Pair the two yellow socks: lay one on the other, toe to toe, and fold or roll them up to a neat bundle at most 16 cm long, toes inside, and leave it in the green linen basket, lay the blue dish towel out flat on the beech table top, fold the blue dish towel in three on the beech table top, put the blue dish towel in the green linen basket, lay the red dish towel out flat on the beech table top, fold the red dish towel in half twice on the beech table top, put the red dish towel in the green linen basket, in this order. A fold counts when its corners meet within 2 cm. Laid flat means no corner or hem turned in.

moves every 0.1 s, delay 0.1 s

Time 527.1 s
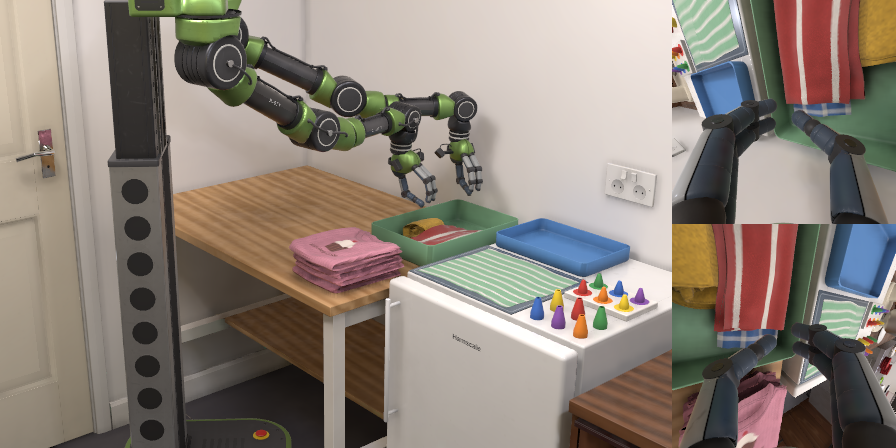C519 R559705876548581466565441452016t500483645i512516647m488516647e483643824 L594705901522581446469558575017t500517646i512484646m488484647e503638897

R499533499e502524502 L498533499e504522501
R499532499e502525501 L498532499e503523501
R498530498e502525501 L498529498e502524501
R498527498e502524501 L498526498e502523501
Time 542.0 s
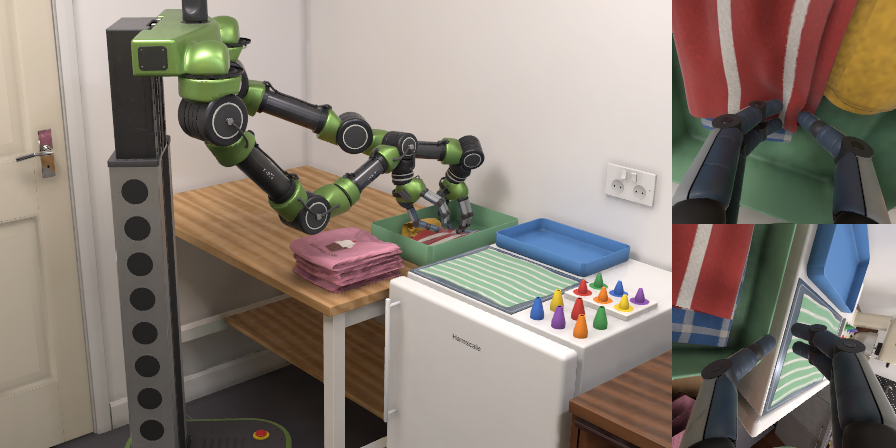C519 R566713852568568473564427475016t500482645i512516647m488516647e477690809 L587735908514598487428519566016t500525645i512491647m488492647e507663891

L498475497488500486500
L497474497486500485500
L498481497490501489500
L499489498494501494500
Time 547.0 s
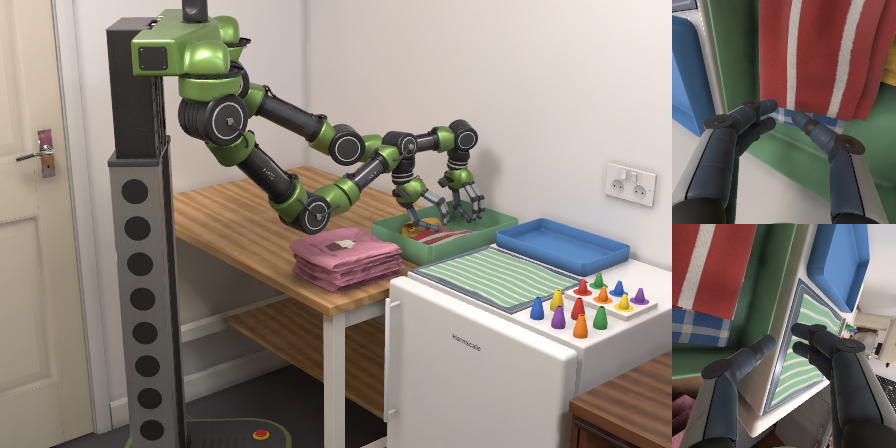C519 R566713852568568473563427475016t500482645i512516647m488516647e477690809 L596724901531586460447550568016t500517646i512484647m488484647e502669894

R499487499e502486500 L498487499e501485500
R499479499e501478500 L498479499e501477500
R499472499e502473500 L498472499e501472500
R499466499e503470501 L498465499e502470500
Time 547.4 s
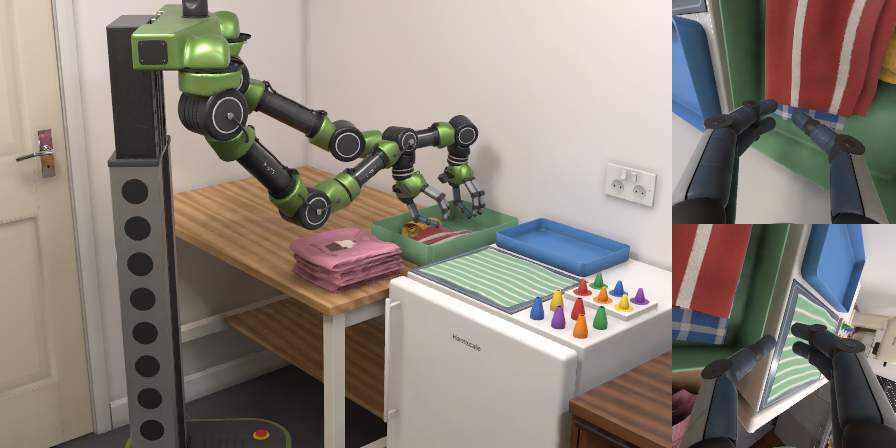C519 R566707852568568473563427475016t500482645i512516647m488516647e477685809 L596719901531586460447550568016t500517646i512484647m488484647e502664894

R499467499e503470501 L499466499e502469500
R499469499e502471501 L499468499e502469500
R499471498e502471500 L499471499e502470500
R499472498e501472500 L498473499e502470500
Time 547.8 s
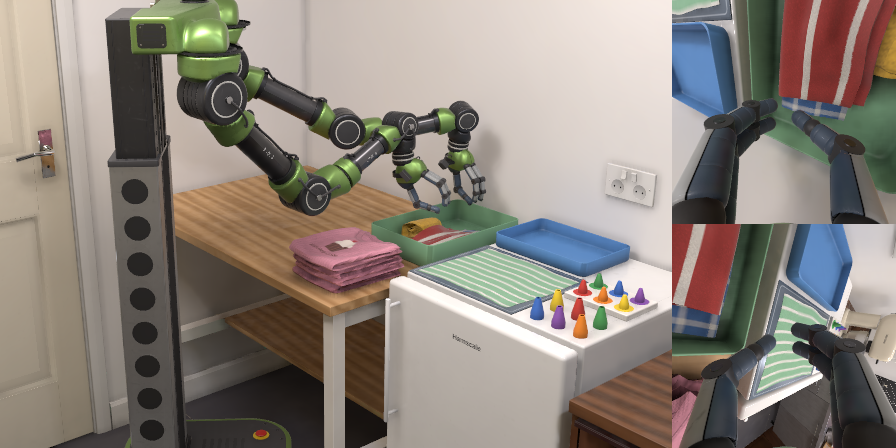C519 R566696852568568473563427475016t500482645i512516647m488516647e477676810 L596708901531586460447550568016t500517646i512484647m488484647e502655894

R499472499e501471500 L498472499e502470500
R499472499e501471500 L498471499e502470500
R499473499e501471500 L498472499e502470500
R499473499e501471500 L499472499e502469500
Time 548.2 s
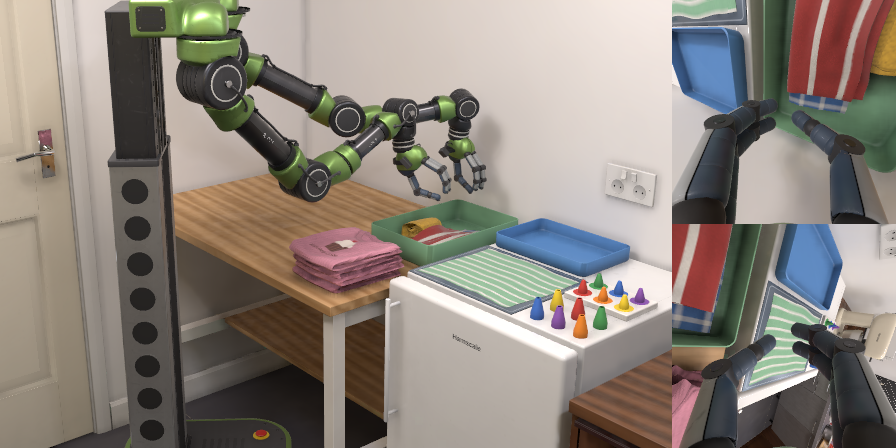C519 R566688852568568473563427475016t500482645i512516647m488516647e477667810 L596700901531586460447550568016t500517646i512484647m488484647e502647894

R499473499e501471500 L499473499e502469500
R499472499e501471500 L499471499e502469500
R498471499e501471500 L498471499e502470500
R498471499e501471500 L498471499e502470500
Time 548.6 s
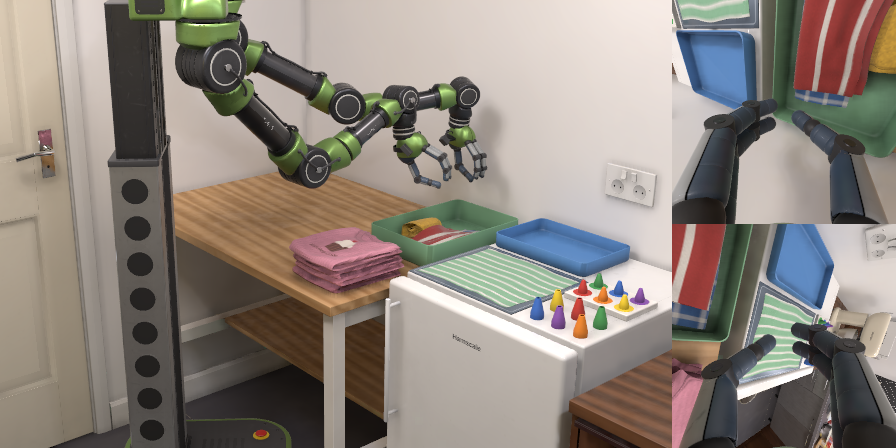C519 R566680852568568473563427475016t500482645i512516647m488516647e477658810 L596691901531586460447550568016t500517646i512484647m488484647e502638894

R498472499e501471500 L498472499e502470500
R499474499e501472500 L498474499e502469500
R499479499e501473499 L499478498e502469500
R499485498e501479499 L499484498e502476500
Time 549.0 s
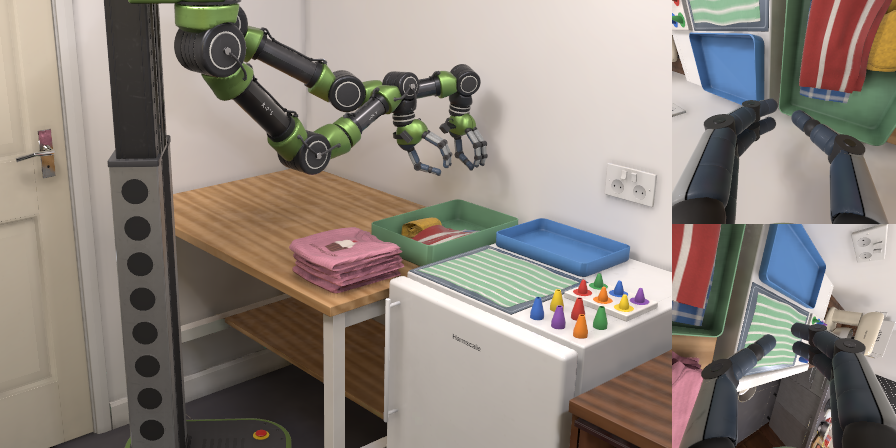C519 R566672852568568473563427475016t500482645i512516647m488516647e477649810 L596683901531586460447550568016t500517646i512484647m488484647e502629894

R499492498
hold
hold
hold
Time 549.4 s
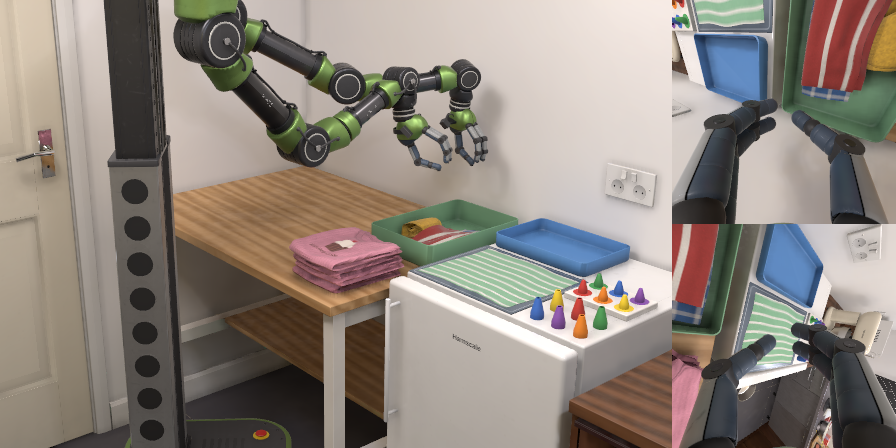C519 R566670851568568473564427475016t500482645i512516647m488516647e477647809 L596682901531586460447550568016t500517646i512484647m488484647e502626894

Rt500496500i500504500m500504500 L498498499t500502500i500497500m500498500
Rt500488500i500512500m500512500 Lt500511500i500489500m500489500
Rt500481500i500519500m500519500 Lt500519500i500481500m500481500
Lt500517500i500482500m500482500
Rt500490500
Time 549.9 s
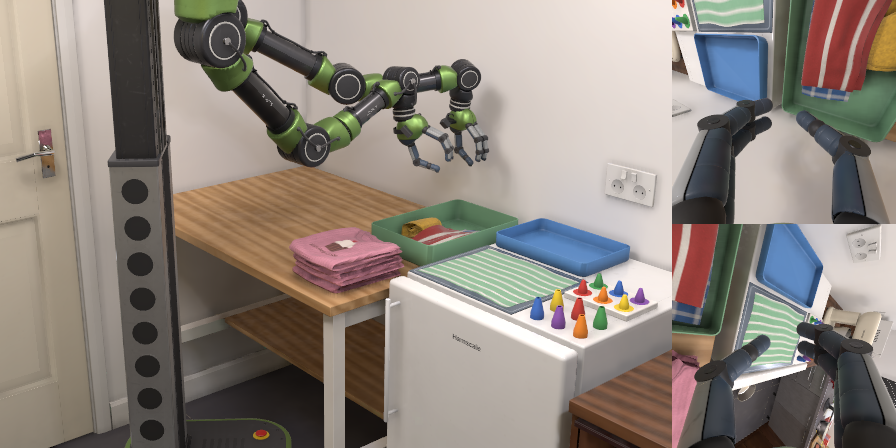C519 R566670851568568473563427475042t500469645i512529647m488529647e477647809 L596681901531586460447550568040t500530646i512473647m488472647e502626894

hold
hold
hold
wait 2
B497500500
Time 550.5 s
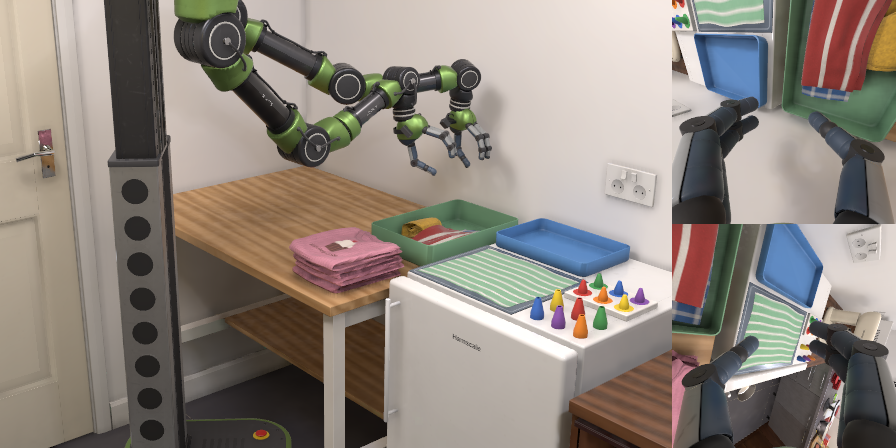C519 R566670851568568473563427475055t500463645i512536647m488536647e477647809 L596681901531586460447550568055t500536646i512464647m488464647e502626894

B488500500
B475500500
B462500499
B452500499
